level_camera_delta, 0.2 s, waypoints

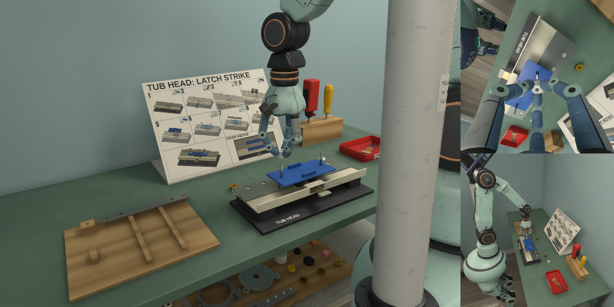R 107 276 667, -1 100 0, -48 0 87, 12, tips 0 -14 146, 12 7 146, -13 7 146. Base. Camera 422, -2 39 92, 100 4 0

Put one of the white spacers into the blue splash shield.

R500506501500500500488t500508496i490496495m510495495
